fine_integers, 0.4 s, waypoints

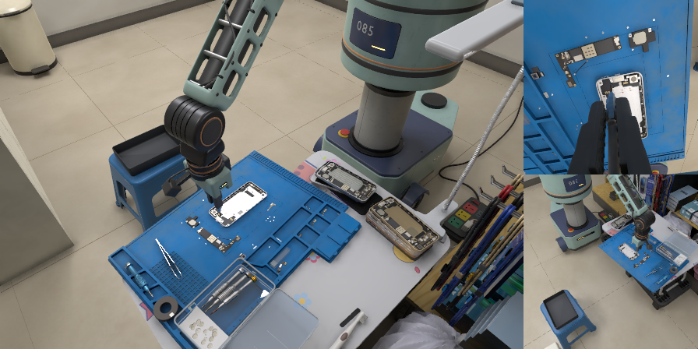R 717 79 493, -7 -1 -100, 10 -99 1, 10. Camera 945 521 1083, -44 -55 -71, -77 63 -1
71736,7896,49294,31245,1579,-1133,974

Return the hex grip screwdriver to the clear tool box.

72659,10390,51859,31280,1557,1325,0
